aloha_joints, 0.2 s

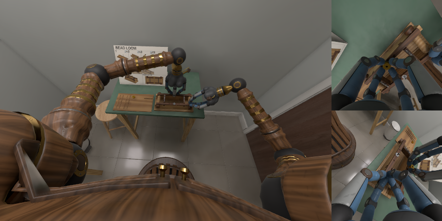R joints 69 49 -87 113 93 -78 34, 572 -118 96, -5 76 -64, 100 7 0, 8, tips 0 -14 178, 11 -1 178, 2 13 179, -8 0 175. L joints 26 74 -87 100 75 -96 163, 648 8 102, 0 0 -100, -1 -100 0, 23, tips 0 22 179, 22 0 180, 0 -20 180, -20 0 179. Torso joints 297. Base. Camera 104 7 726, 52 6 -85, 12 -99 0
[0.451, 1.295, -1.512, 1.748, 1.309, -1.672, 2.837, 0.12, 0.000, 0.022, 0.179, 0.022, 0.000, 0.180, 0.000, -0.020, 0.180, -0.020, 0.000, 0.179, 1.207, 0.859, -1.511, 1.966, 1.630, -1.366, 0.599, 0.04, 0.000, -0.014, 0.178, 0.011, -0.001, 0.178, 0.002, 0.013, 0.179, -0.008, 0.000, 0.175, 0.297, 0.000, 0.000, 0.000]

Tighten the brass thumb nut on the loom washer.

[0.451, 1.294, -1.513, 1.746, 1.309, -1.671, 2.836, 0.03, 0.000, 0.009, 0.173, 0.004, 0.000, 0.170, 0.000, -0.004, 0.170, -0.006, 0.000, 0.170, 1.207, 0.856, -1.514, 1.964, 1.628, -1.365, 0.596, 0.00, 0.000, -0.013, 0.177, 0.007, 0.000, 0.176, 0.002, 0.010, 0.177, -0.011, 0.001, 0.177, 0.296, 0.000, 0.000, 0.000]
